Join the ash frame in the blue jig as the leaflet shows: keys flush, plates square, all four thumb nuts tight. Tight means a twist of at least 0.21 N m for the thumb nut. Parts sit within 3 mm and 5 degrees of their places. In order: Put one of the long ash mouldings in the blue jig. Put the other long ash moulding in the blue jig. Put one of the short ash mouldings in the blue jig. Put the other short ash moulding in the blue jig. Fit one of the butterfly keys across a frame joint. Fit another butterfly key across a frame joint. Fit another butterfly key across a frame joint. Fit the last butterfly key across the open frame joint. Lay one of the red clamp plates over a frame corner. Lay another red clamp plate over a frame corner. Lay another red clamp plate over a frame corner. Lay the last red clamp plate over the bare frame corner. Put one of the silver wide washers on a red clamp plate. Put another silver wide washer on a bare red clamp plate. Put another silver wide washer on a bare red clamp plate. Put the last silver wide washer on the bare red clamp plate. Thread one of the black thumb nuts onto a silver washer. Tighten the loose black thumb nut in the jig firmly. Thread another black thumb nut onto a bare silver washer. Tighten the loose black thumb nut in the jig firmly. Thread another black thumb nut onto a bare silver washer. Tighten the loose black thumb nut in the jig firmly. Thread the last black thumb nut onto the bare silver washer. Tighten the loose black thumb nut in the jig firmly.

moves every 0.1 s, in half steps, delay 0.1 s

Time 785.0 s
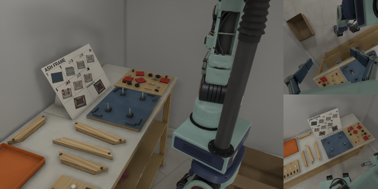C530 R590627539500600500439500420138e573520461

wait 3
Re510500498
hold
hold
Re510500498
hold
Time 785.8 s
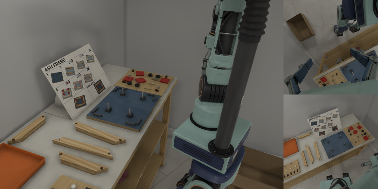C530 R590627539500600500439500421138e575520460

Re512500497
hold
Re512502497
hold
Re513500499
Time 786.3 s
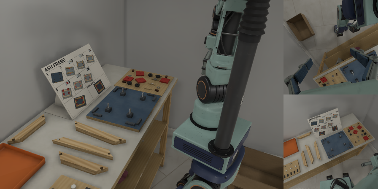C530 R590627539500600500440500420138e578520459

hold
Re516502498
R500502500e520502496
Re521502498
Re521502498
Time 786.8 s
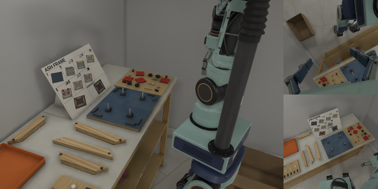C530 R590627539500600500439500420138e582520459

Re523504497
Re527504497
Re533506497
R478508488500498500460e538508488
R437518468498496501460e538508476
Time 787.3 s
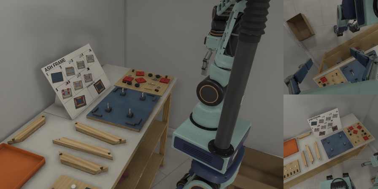C530 R590627538500600500439500420138e590522457

R405524453500494500460
R392526448500494500460
R388528445501494502460
R387528443499492503460
R385528442499492503461
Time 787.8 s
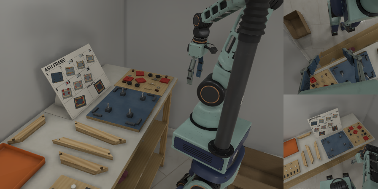C530 R563634524501600500444501417079e594523453

R383530442499494503500
R383530442499494503500
R500500500500500500500
hold
hold
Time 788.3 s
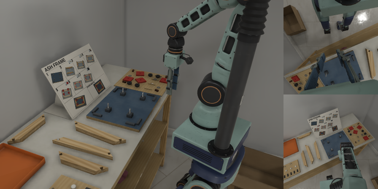C530 R547638516503600501447502415047e591522455

hold
hold
R497500503
R474506506
R444514510500498500500e459492537
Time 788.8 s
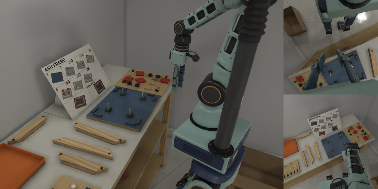C530 R547638516501600500447501415047e589521457

R416518516500496500500e432492550
R402520519500496500500
R394524511500496500500
R392524501501496502500
R395524487501496502500
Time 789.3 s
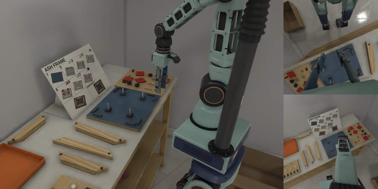C530 R522644519503600500450501414047e564521467

R396524474501494502500
R403526458502494504500
R406526446500494504500
R411524437499494503500
R416522433499494503500
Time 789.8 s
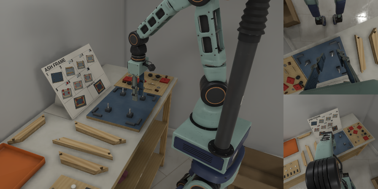C530 R495651508502600500454501411047e545524467

R421522429501494502500e452516479
R421522429501494502500e448520474
R419524430499492503500
R420524432499494503500
R420522432498494501500
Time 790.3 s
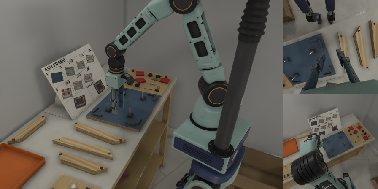C530 R473658489502600501460501409047e531530460

R420522432498494501500
R420524432499494503500
R421524431499494503500
R428528437501494502500
R436532444501494502500
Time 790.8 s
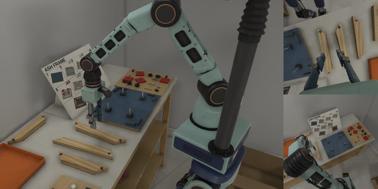C530 R451664469502600500465501406047e516541453

R451536460
R468538474499498503500
R480542484
R491542493
R497526499
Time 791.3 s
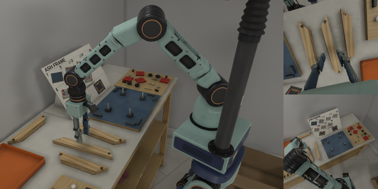C530 R441675460502600501467501406047e507549450

hold
R500500500
hold
R500502500
R502514499
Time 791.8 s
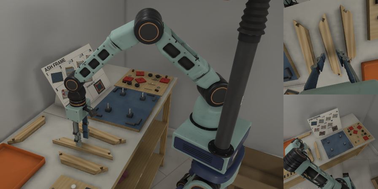C530 R441678460501600500467501406047e506550450

R503526497498500501500e491510495
R503530497
R502528499
R500520500
R498508501501498502480
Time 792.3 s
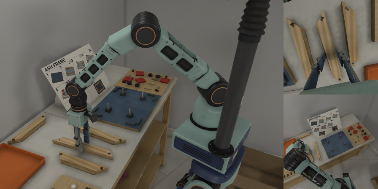C530 R442684459501600499467500406047e504553449

hold
R502500499500500500500
hold
hold
hold
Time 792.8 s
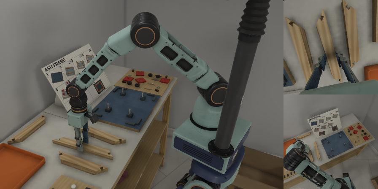C530 R442685459500600500468500405035e504553449

R500494500
R500468500
R501436502
R506408504500498500500
R514394514500492500500
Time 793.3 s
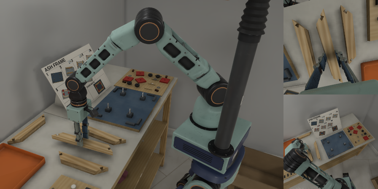C530 R442672460500600500468500405035e510546450

R539420542499470498500
R563458573499450498500
R576486590499442498500
R582496594499438498500
R584500593500438500500
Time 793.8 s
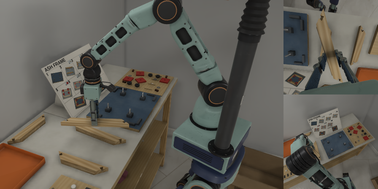C530 R458660479500600499513499401035e524534462

R581500590500440500500
R581498590501440497500
R581500590501440497500
R581500592502438499500e537488532
R581500590500438500500
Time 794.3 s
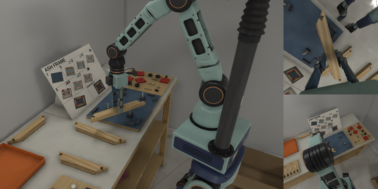C530 R480661505500600499566499424035e536529475

R583498589502440499500
R581498590502444499500
R580500588501456497500
R577504585501468497500
R561512568502482499500
